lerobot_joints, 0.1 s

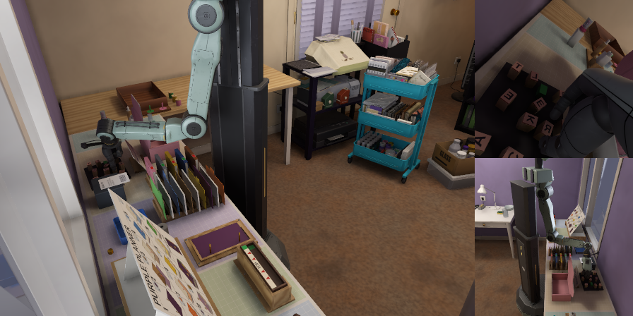R joints 63 6 90 -36 -85 74, 195 -475 54, 0 0 -100, -73 -68 0, 18, tips 20 30 148, 20 82 150, 8 53 90, -13 49 80. Torso joints 715. Base. Camera 1169 617 888, -77 -37 -52, -42 91 -4
{"j1.pos": 63.1, "j2.pos": 6.0, "j3.pos": 89.5, "j4.pos": -35.5, "j5.pos": -85.0, "j6.pos": 73.7, "grip.pos": 15, "thumb_x.pos": 19.6, "thumb_y.pos": 30.4, "thumb_z.pos": 148.5, "index_x.pos": 20.3, "index_y.pos": 81.7, "index_z.pos": 150.1, "middle_x.pos": 7.8, "middle_y.pos": 52.7, "middle_z.pos": 89.5, "ring_x.pos": -13.2, "ring_y.pos": 48.6, "ring_z.pos": 79.9, "t1.pos": 714.6, "forward.pos": 0.0, "left.pos": 0.0, "turn_left.pos": 0.0}

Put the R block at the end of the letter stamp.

{"j1.pos": 63.1, "j2.pos": 6.0, "j3.pos": 88.0, "j4.pos": -35.6, "j5.pos": -83.7, "j6.pos": 74.6, "grip.pos": 15, "thumb_x.pos": 19.3, "thumb_y.pos": 30.2, "thumb_z.pos": 148.4, "index_x.pos": 19.8, "index_y.pos": 81.6, "index_z.pos": 149.8, "middle_x.pos": 7.7, "middle_y.pos": 52.7, "middle_z.pos": 89.9, "ring_x.pos": -13.1, "ring_y.pos": 48.6, "ring_z.pos": 80.1, "t1.pos": 714.6, "forward.pos": 0.0, "left.pos": 0.0, "turn_left.pos": 0.0}
